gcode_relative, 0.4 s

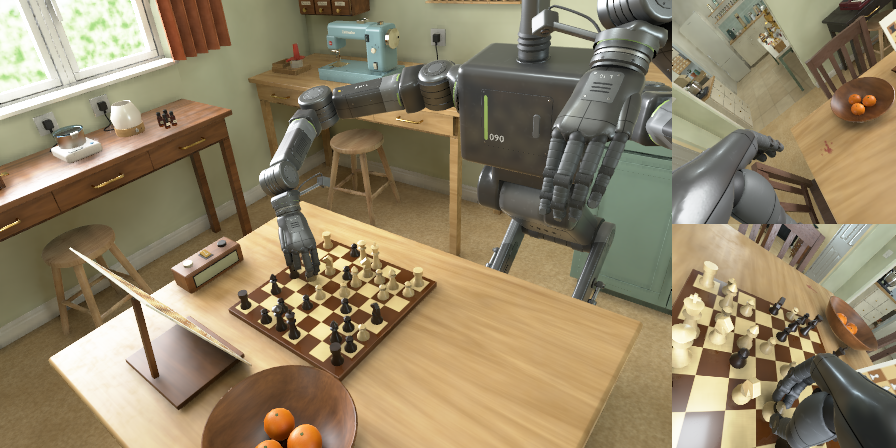R 490 -302 794, 0 0 -100, 49 87 0, 12, tips 15 33 124, 24 61 125, 6 60 125, -10 40 66, -21 39 59. L 520 260 1180, 0 0 -100, -100 0 0, 96, tips 15 12 123, 21 -106 124, 4 -106 125, -13 -107 122, -28 -104 102. Base. Camera 1093 433 1496, -59 -61 -53, -66 74 -12

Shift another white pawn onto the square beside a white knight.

T1 G91 G1 X-0.5 Y0.2 Z15.9 A0.0 B0.0 C0.0 S0.0
T1 M100 (thumb) 1.1 10.4 -2.6
T1 M100 (index) 0.3 -5.6 -0.9
T1 M100 (middle) -0.1 -1.9 -1.1
T1 M100 (ring) 0.0 0.1 -2.7
T1 M100 (little) 0.8 0.9 -2.0
